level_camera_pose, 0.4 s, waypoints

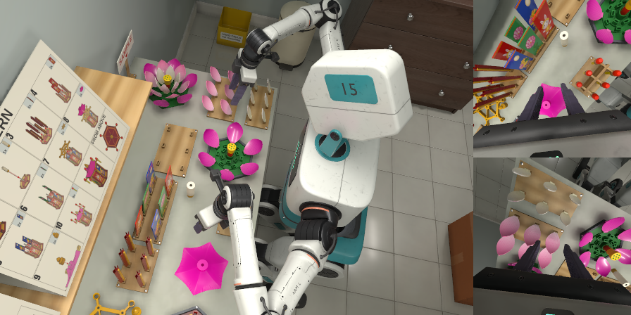R 130 1146 896, -19 98 -5, 9 -3 -99, 61. L 47 1118 392, -23 97 7, 81 16 57, 46. Base. Camera 1265, 11 87 48, 99 -12 0
R533787474481598495509497401061 L512779348477597507581516557046 B500500500

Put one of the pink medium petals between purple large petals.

R531795489480598503483500402061 L512779348476597507581516557046
